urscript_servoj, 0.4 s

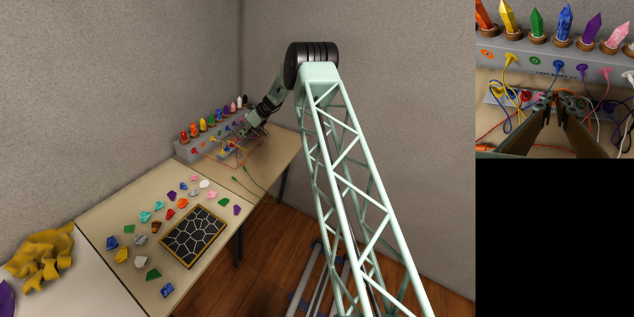R joints 1 62 67 48 38 -88, 1139 141 89, 36 45 -82, 79 -62 0, 11. Torso joints 155. Base. Head -2 40. Camera 65 207 774, 77 -3 -64, -4 -100 0
servoj([0.0127, 1.0845, 1.1686, 0.8398, 0.6651, -1.5370])
rq_move(240)
set_torso([0.155])
set_base([0.000, 0.000, 0.0000])
set_head([-0.0361, 0.6968])

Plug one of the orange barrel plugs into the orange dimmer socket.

servoj([0.0129, 1.0885, 1.1771, 0.8531, 0.6528, -1.5476])
rq_move(255)
set_base([0.000, 0.000, 0.0005])
